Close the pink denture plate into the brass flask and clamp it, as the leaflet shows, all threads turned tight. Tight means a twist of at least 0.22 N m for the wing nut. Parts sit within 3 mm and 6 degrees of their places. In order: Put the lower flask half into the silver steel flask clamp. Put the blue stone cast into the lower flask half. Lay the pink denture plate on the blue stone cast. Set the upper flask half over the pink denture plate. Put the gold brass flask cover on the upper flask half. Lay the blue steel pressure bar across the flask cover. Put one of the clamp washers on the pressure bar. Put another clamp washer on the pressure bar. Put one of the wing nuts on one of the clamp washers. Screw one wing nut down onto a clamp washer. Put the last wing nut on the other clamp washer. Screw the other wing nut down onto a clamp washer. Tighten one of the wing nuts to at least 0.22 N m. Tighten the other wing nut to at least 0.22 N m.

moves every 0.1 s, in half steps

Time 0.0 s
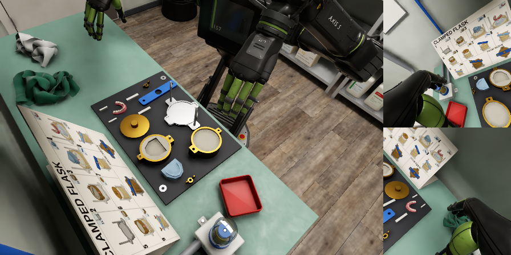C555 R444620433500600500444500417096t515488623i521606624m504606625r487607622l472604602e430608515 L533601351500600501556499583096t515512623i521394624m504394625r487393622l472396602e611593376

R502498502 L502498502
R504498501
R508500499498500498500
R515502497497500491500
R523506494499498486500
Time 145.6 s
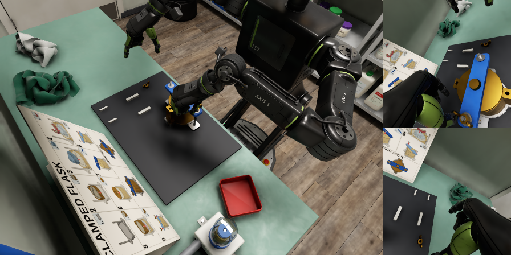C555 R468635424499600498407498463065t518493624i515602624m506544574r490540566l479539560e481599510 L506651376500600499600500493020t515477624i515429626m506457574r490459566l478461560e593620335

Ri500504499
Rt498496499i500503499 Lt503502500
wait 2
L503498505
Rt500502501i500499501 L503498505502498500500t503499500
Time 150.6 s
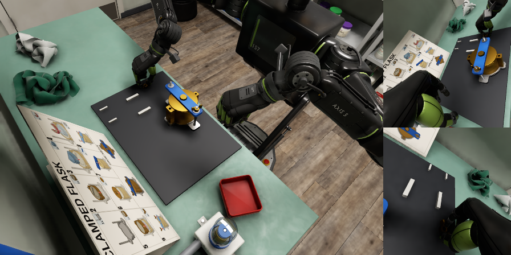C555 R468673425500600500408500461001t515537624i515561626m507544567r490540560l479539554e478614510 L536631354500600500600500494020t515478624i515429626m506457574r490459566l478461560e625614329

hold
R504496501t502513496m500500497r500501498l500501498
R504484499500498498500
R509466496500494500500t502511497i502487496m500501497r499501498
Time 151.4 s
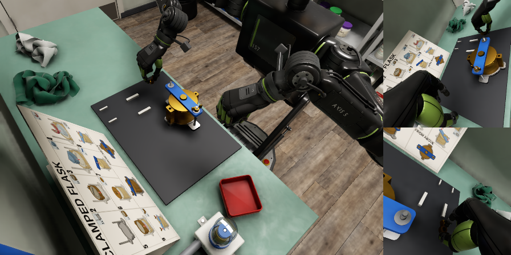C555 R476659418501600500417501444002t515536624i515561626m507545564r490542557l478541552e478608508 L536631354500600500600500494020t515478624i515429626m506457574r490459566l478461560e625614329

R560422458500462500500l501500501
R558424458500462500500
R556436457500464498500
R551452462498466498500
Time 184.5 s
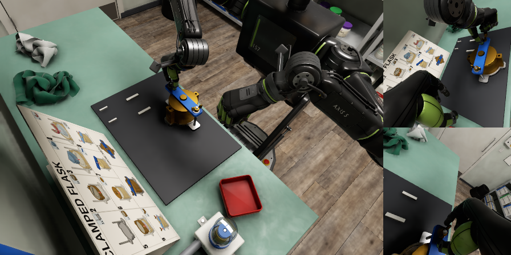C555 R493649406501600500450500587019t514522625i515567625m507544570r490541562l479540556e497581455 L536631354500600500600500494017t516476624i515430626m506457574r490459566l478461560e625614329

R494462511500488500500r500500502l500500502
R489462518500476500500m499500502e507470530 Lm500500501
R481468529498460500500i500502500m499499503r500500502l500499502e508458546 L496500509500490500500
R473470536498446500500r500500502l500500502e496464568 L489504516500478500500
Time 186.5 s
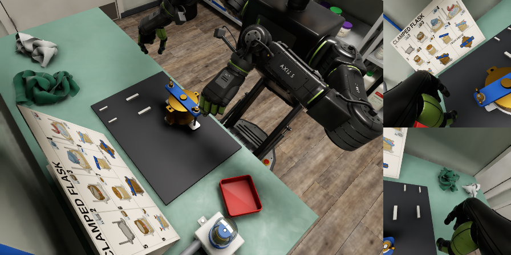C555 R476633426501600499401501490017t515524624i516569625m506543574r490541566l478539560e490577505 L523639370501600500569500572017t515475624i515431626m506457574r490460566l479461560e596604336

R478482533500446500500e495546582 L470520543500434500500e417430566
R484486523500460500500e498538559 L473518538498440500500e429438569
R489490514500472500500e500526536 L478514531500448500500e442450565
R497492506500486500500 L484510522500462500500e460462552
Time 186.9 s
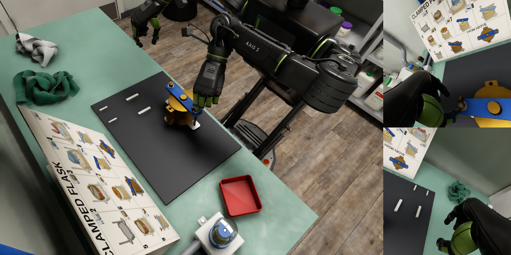C555 R471630431501600499409501459017t515524624i516569625m506543574r490541566l478539560e489585519 L517644378501600499530500595017t515475624i515431626m506457574r490460566l479461560e580591350

L490508512500474500500e475470538
L497504506500486502500e486484522
L502498502
hold
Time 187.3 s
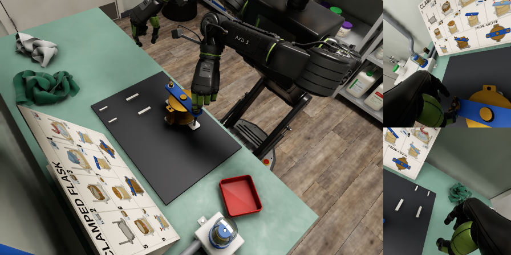C555 R471630431501600499410501457017t515524624i516569625m506543574r490541566l478539560e489586519 L515645380501600499518501598017t515475624i515431626m506457574r490460566l479461560e577587356

hold
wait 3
R505498497
R507498497
hold
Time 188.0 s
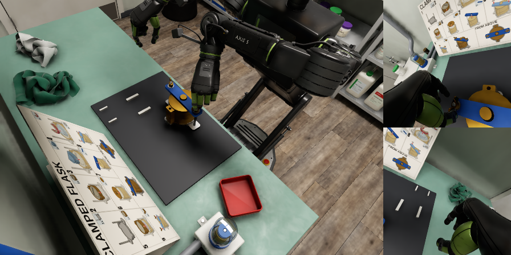C555 R472630431501600499410501457017t515524624i516569625m506543574r490541566l478539560e489586519 L515645380501600499518501598017t515475624i515431626m506457574r490460566l479461560e577587356

hold
L505510497502502498500
L505522493504504499500
L505528493
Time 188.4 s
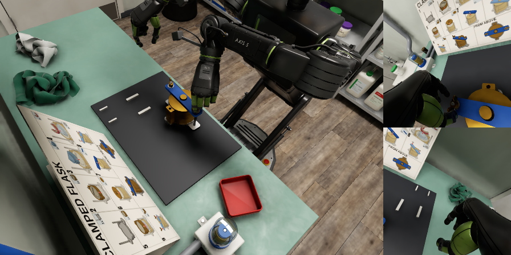C555 R472630431501600499410501457017t515524624i516569625m506543574r490541566l478539560e489586519 L515647379502600501519499598017t515475624i515431626m506457574r490460566l479461560e577588354

L505526497
L502514500
hold
hold
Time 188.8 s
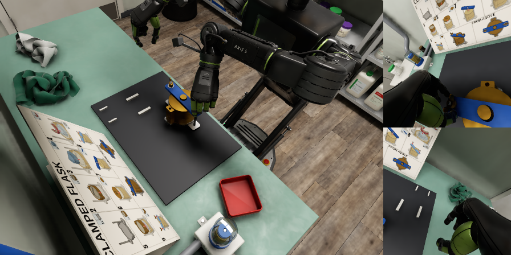C555 R472630431501600499410501457017t515524624i516569625m506543574r490541566l478539560e489586519 L515651379502600501520499598017t515475624i515431626m506457574r490460566l479461560e576590354

Lt500495500i500506500
hold
Lt499495500i500506500
Lt499495500i500507500
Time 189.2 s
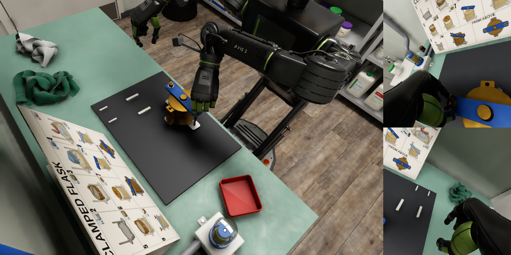C555 R472630431501600499410501457017t515524624i516569625m506543574r490541566l478539560e489586519 L515651379502600501520499598009t515471624i515436626m506457574r490460566l479461560e576590354

Li501507500
Lt500495500i500501500
Lt501495499i501507498
Lt502484494i503518493m500500497r500500497l500499498
Lt503473489i505528487l500500497
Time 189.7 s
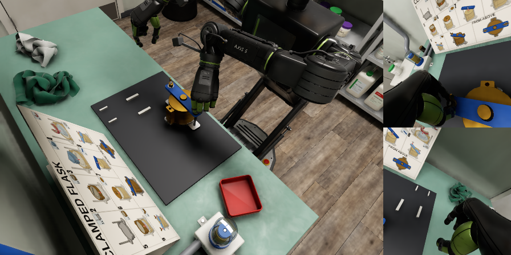C555 R472630431501600499410501457017t515524624i516569625m506543574r490541566l478539560e489586519 L516651379502600501520499598003t515467625i516441626m506457574r490459566l479461559e576590354

Lt503471487i506530485m500500497r500500497l501500497
Lt503470487i506530485m500500497r500500497l501500497
L502498500m500500497r500500497
Lm500500497r500500497l500500498
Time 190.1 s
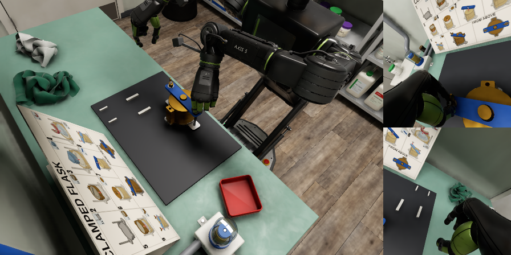C555 R472630431501600499410501457017t515524624i516569625m506543574r490541566l478539560e489586519 L516651379502600501519499598002t516466624i516442625m506456569r490460561l479461555e576590354

Lm500500497r500500497l500500498
hold
Lm500500497r500499497l500499498
hold
L502498500500502500500m500500497l500499498
L502498500500516500500
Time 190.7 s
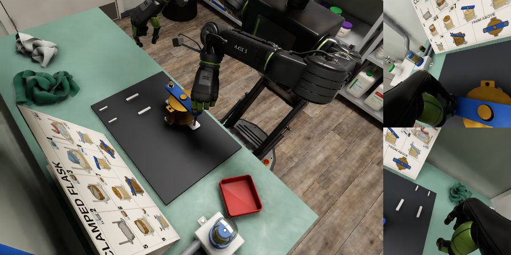C555 R472630431501600499410501457017t515524624i516569625m506543574r490541566l478539560e489586519 L516651379502600501521499598002t516466624i516442625m506456565r490459557l478460552e576590354

L502498498500530500500m500499498r500499499l500499499
L502498498500536500500
L502498500502536500500
L500498500502536502500m500500499r499499499l500499500e528500479
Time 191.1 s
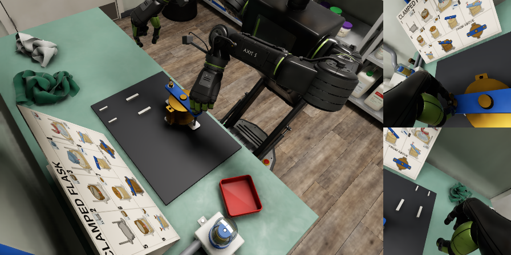C555 R472630431501600499410501457017t515524624i516569625m506543574r490541566l478539560e489586519 L516651379502600501545498589002t517466624i516443625m506455563r490458557l478459551e581591349

L500498500500536502500
L500496502500536500500
L500496502502536500500
L500496500502536502500
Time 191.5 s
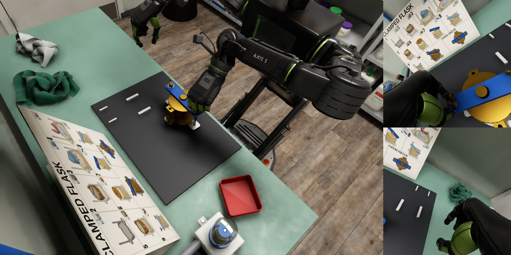C555 R472630431501600499410501457017t515524624i516569625m506543574r490541566l478539560e489586519 L516651379502600501568498574002t517466624i516443625m506455563r489457556l478458551e587592345

L502496502502538502500
L502496502500538500500
L502496502500536500500t500471487
L502496502502536502500e527508485
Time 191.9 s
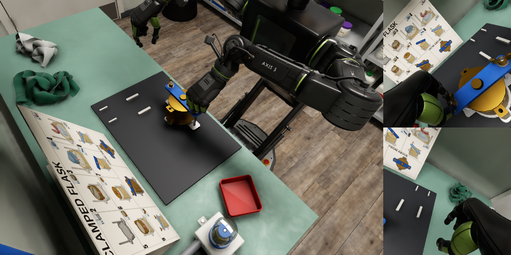C555 R472630431501600499410501457017t515524624i516569625m506543574r490541566l478539560e489586519 L516651378502600500583498555002t517466624i516443625m506455563r489457556l478458551e592595341

L502496502502536502500
L502496500500536500500
L502498500500536500500
L502496500502536500500
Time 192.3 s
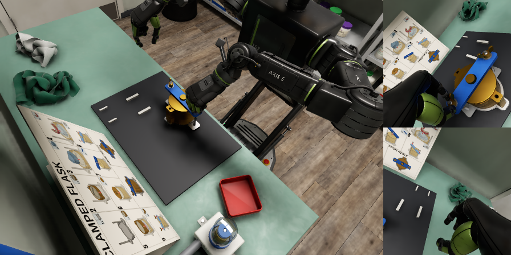C555 R472630431501600499410501457017t515524624i516569625m506543574r490541566l478539560e489586519 L515651379502600500596498527002t516466624i516443625m506455563r489457556l478458551e598597337

L504496501502534500500
L504496501502520500500
L504496501500506500500
hold
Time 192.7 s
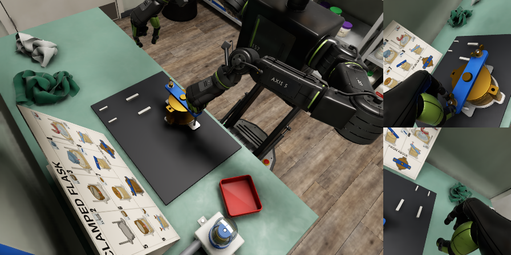C555 R472630431501600499410501457017t515524624i516569625m506543574r490541566l478539560e489586519 L515651379502600500599498515002t517466624i516442625m506455563r489457556l478458551e601600336

hold
L504496503500514502500
L504496503498526502500
L504498503500530500500
